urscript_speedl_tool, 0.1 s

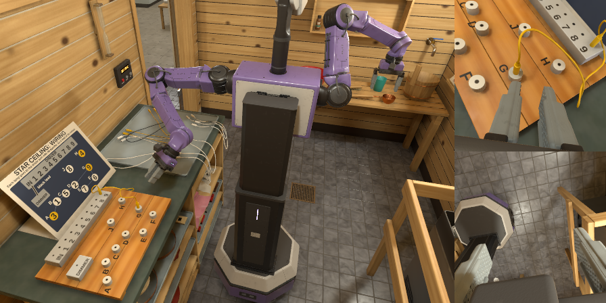R 741 662 1338, 0 100 0, 96 0 -26, 94. L -307 870 931, -61 66 -43, -61 -4 79, 23. Base. Camera 1023, 0 62 79, 100 -1 0

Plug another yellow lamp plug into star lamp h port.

speedl(in_tool([0.000, 0.000, 0.000, 0.00, 0.00, 0.00]), a=5) # right
rq_move(0) # right
speedl(in_tool([0.052, 0.143, -0.065, 0.13, -0.79, -0.34]), a=5) # left
rq_move(194) # left
set_base([0.000, 0.000, 0.00])
